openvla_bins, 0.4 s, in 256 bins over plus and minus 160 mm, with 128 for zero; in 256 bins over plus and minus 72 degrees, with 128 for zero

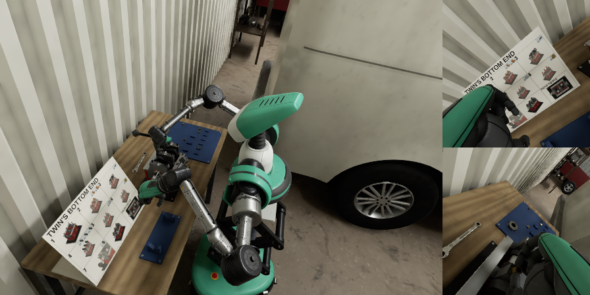R -314 22 1375, -14 76 64, 5 -64 77, 4, tips 17 33 106, 18 59 108, 7 44 63, -10 41 56, -21 41 51. L -258 203 1009, -14 77 63, 96 26 -10, 22, tips 15 -21 124, 15 -73 125, 6 -43 74, -10 -40 66, -21 -39 60. Base. Camera 1112, 14 -76 -63

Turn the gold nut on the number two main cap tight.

127 125 127 140 64 74 24 128 126 127 128 130 128 128 128 130 128 127 129 128 128 128 128 128 128 128 128 128 59 128 128 128 128 128 128 128 128 128 128 128 128 128 128 128 128 128 128
